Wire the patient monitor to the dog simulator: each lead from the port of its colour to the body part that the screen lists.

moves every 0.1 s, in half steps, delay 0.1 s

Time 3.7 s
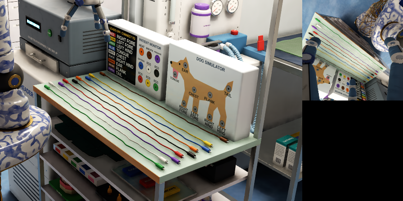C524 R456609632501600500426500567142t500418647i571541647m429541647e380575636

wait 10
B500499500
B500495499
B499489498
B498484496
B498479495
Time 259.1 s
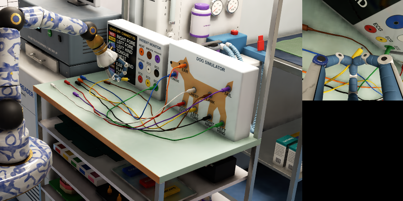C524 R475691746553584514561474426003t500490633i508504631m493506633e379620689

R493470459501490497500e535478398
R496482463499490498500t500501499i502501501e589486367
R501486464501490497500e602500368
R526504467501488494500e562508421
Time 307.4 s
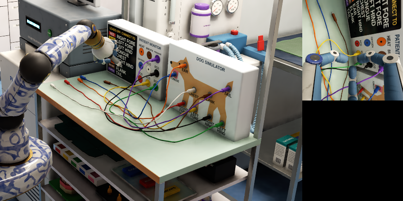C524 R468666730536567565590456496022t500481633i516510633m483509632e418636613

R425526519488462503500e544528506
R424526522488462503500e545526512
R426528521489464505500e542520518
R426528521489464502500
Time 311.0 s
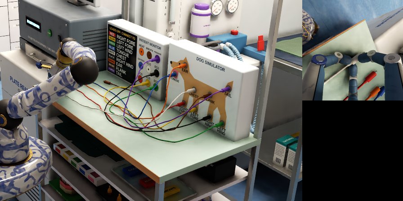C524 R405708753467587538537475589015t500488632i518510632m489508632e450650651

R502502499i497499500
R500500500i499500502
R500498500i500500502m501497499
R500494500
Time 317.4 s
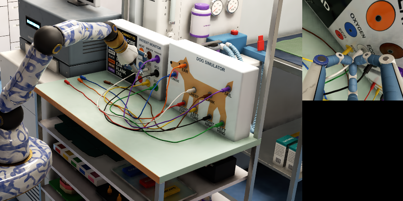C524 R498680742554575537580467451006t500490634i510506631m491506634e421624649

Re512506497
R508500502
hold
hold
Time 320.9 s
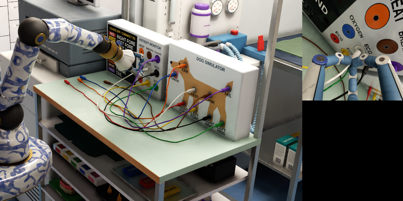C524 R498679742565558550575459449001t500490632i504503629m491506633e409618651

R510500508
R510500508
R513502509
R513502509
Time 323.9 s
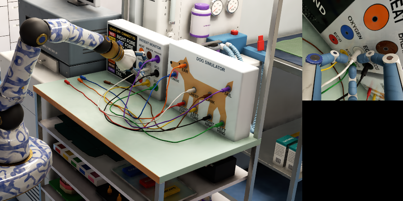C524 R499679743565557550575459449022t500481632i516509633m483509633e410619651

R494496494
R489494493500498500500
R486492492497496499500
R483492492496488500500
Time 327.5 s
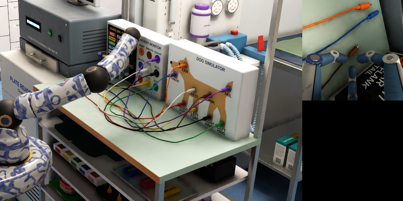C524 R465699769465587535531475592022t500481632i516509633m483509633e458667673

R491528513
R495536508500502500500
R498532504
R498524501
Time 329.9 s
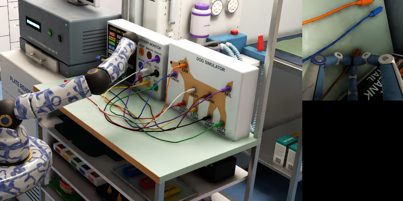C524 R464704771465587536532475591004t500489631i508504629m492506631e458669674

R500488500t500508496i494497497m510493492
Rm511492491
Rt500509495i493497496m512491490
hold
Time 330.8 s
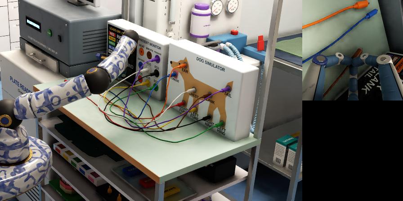C524 R463701770465585538535474590002t500490632i506503629m493506632e459668672

R499516491515516512500t500502499i501501502m503496498e516532450
R499516494515514512500
R500514496511512510500
R501508497507508507500
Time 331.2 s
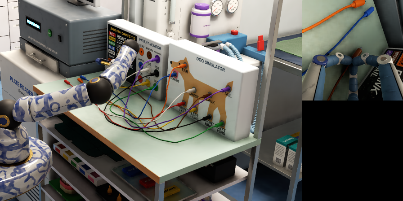C524 R463705769463579549545469583002t500490633i507504630m493506633e462674661

R499504498t500499499i502502501m500498498
R500502500t500495500i506504502m495501499
Rt500492500i509505502m491503499
Rt500492500i508505501m491504500
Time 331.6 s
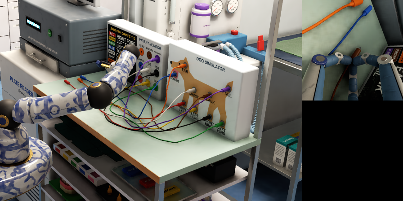C524 R463706769462575555551467580005t500488633i509505631m492506633e462676658

Rt500495500i505503500m494503500
hold
hold
hold
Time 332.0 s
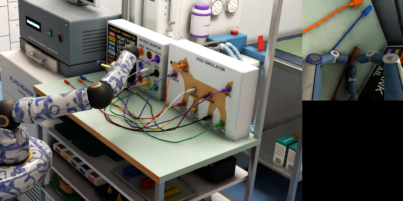C524 R463706769462575555551467580022t500481633i516510632m484509632e462676658

hold
hold
hold
Re494480499
Re483446496
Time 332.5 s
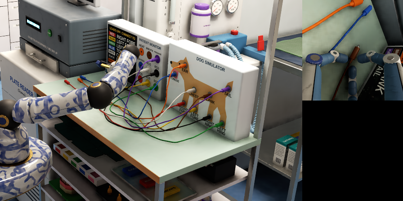C524 R463706769462575555550467580023t500481633i517510632m483509632e462676658

R499502498e472424496
R501502497e465420505
Re462424514
R502502499e461430520
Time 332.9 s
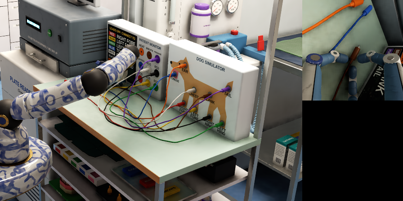C524 R463706769462575555550467580022t500481633i517510632m484510632e457661659

R502502499500502500500m500500501e459436525
R503502498e457442529
Re456450535
Re456456539
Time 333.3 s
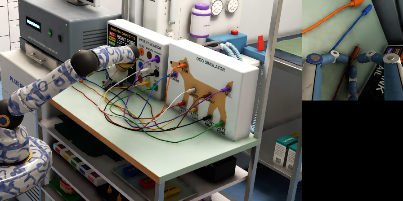C524 R463706769463575555551467580022t500481632i517510632m484510633e448647664

R502504499m499499500e457462541
Re458466545
Rm498499500e458472545
R500504500e460478546
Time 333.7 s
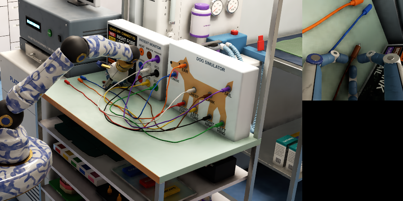C524 R463706769462574555551467579022t500481632i517510632m484510633e438638673

Re468486539
R499504498498500501500
hold
hold
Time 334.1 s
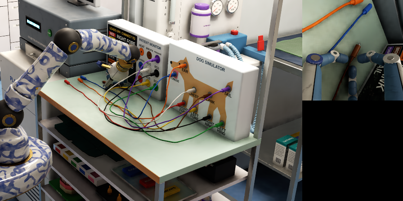C524 R464706769463574555551467579022t500481632i517510632m484509632e432634680

hold
R497498502496496498500
R498492501495494496500t500499501m498500501
R498484501490488492500m499500500
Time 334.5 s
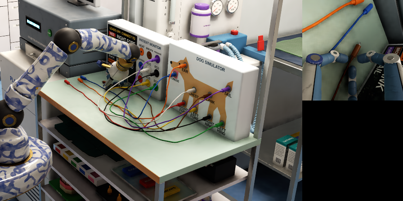C524 R463705769463576553549467581023t500481633i517510632m483509633e431634681

R503480501486484490500t500500499m501501500
R506480501484482489500t500501499
R508480497485484488500
R507484496489488490500
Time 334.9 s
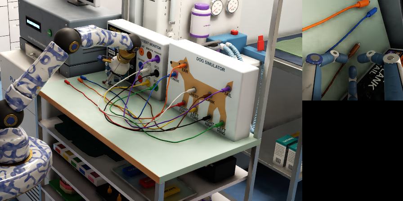C524 R464701768464584541537472589023t500481632i517510632m483510633e431636685

R507490496492492495500
R506496499496496498500
hold
hold
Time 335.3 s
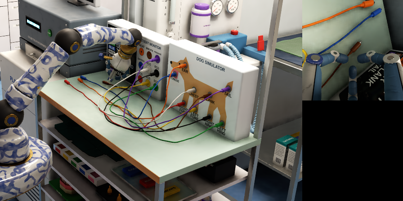C524 R466699767465587535531475592022t500481632i517510632m484510633e431637688

hold
R488504507500498500500
R481510514
R477522517500496500500
R478534514
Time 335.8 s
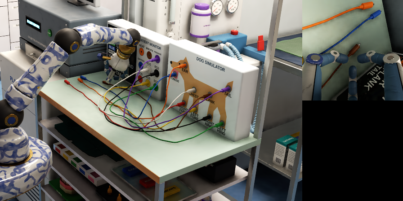C524 R463701769465587535530475592022t500481632i517510632m484510633e430637689

R486534508500496500500
R495526503
R498514501
Rt500502501i498499501m501498501
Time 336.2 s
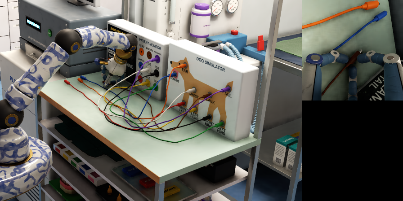C524 R461707771464587534528475593022t500482632i517510632m484510632e431638690

R500506500t500504501i496498501m503497501
R502506499
R502508499t500504500i496497500m504497500
R502508499t500499500i495497500m504497500
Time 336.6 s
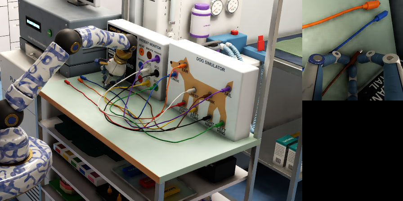C524 R460707771464587534527475593017t500485633i516510633m487508633e431638690

R502508499
Rm500500499
Rm500500499
R502508496
Ri497498500
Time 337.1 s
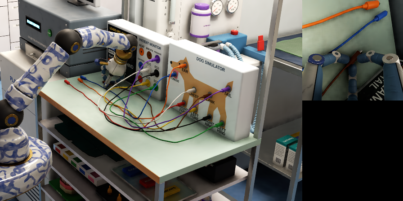C524 R461707771464587534528475593017t500484633i516510633m488507633e431638690

R503506498t500504498i494496496m505497497
R502502499t500505497i493495495m506496496
R502500499i492495495m506496496
R500494500t500504498i494497498m506496496
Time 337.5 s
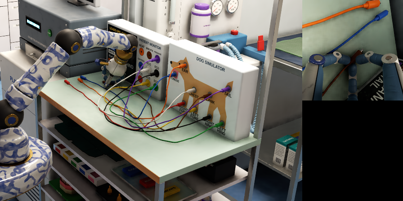C524 R461707771464587534528475593010t500486632i513507630m491506632e431638690

R500486500t500504498m506496496
R500480500t500505497m506496495
R500478500t500506497i496498498m507495495
R500478500i495497497m508494494
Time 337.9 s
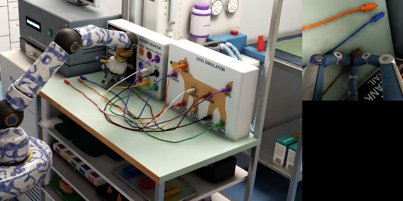C524 R461704771464587534528475593005t500488631i509505629m493506631e430637690

R500480500t500507497i495497497m508493494
R500488500t500507496i495497497m509492493
Rt500508496i494497497m510492492
Rt500508495i493497496m511491491
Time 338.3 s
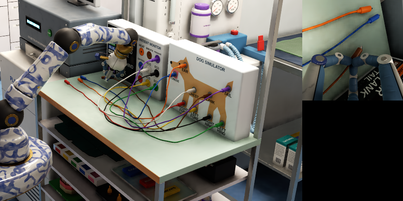C524 R461701771464587534528475593002t500490631i507503628m494506632e430637690

Rt500509495m512491490
R500498500t500507496i495498498m510492492
R499494498501504502500t500506497i496499499m508493494
R495488496503512501500t500504497i498500500m507494495
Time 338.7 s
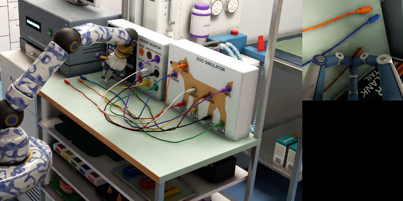C524 R461701771464587534528475593001t500490632i507502629m494506633e430637690

R492480491503522498500t500504498i499501501m505495496
R490474487503530498500t500503499i500501501m504495497
R488468484504536500500t500502499i501502501m503496497
R488464481504538500500
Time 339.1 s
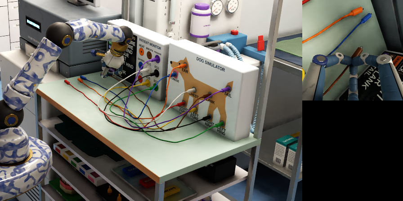C524 R459696769471586543545473585002t500490633i507503630m494506633e424631685

R487458475504538500500i500501501m503496497
R488454470504538500500i500501501m503496498
R494450464504536500500t500502499m502496498
R498450459504536500500i501501501
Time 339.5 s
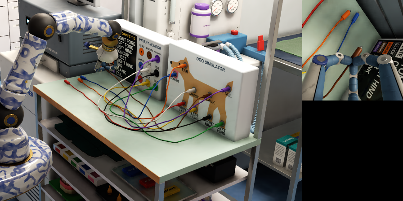C524 R457686763486584552567470567003t500490633i508504631m494506634e411621676

R503452456504538500500m502497498
R508454453503538501500t500502499
R514458451503536501500
R518460453503536498500
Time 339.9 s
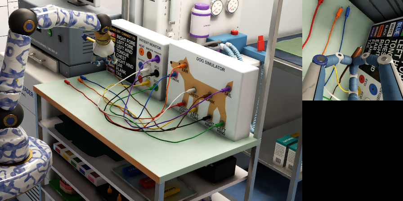C524 R458676753502582557584468544003t500490633i508504631m493506634e397616668

R522462453503538498500i501501501
R527466453504538500500t500501499
R534470453504538500500
R538472455503536498500
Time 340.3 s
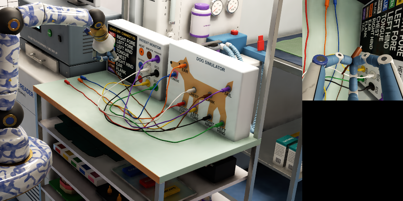C524 R464668743519580557592466517003t500489633i508505631m493506634e386614662

R541476460503536498500
R548480463504538500500
R554484473504538500500
R558492483503538498500
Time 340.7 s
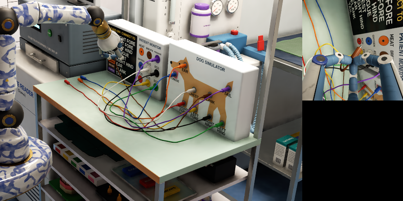C524 R475663734535578552593466489004t500489633i509505631m493506634e383614660

R556500498503538498500
R551502510503538498500
R545506519503536498500
R537508522503536498500
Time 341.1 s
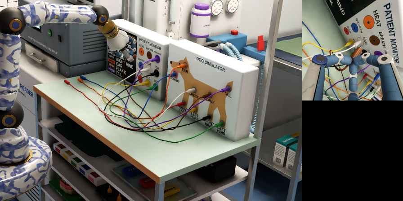C524 R487663734549577542586466462004t500489633i509505631m493506634e388614662

R527508521503532498500
R522506519503526498500
R517504515503516498500
R513504509502508499500
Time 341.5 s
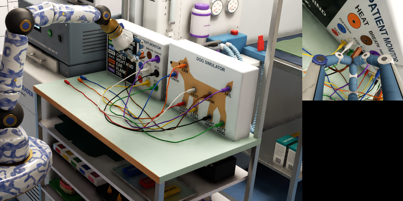C524 R494664738558575532575466443004t500489633i509505631m493506634e394615666

R505502504
hold
hold
hold
R503498501
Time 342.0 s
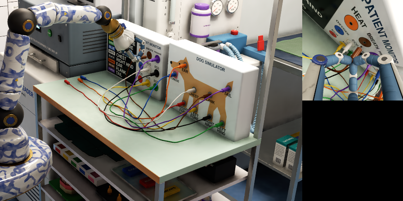C524 R495665739559575531574467441004t500489633i509505631m493506634e396615667

R503494505
R504494507502500499500
R506496506
R508498505
